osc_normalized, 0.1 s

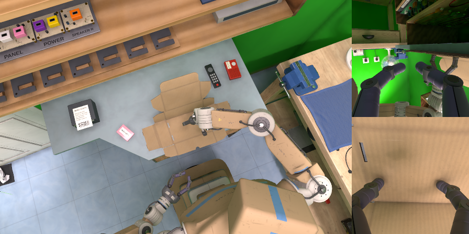R 461 -31 898, 14 0 -99, 5 100 1, 86, tips 0 -51 146, 0 51 146. L 219 117 892, 45 -86 -23, 89 46 0, 15, tips 0 16 146, 0 -15 146. Base. Camera 239 174 2087, 23 -10 -97, -37 -93 1

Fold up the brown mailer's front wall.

[-0.004, -0.001, -0.001, 0.000, 0.000, 0.000, -0.36, 0.000, 0.000, 0.000, 0.000, 0.000, 0.000, 0.037, -0.128, -0.062, 0.000, 0.000, 0.000, 0.75, 0.000, 0.000, 0.000, 0.000, 0.000, 0.000, 0.000, 0.000, 0.000]
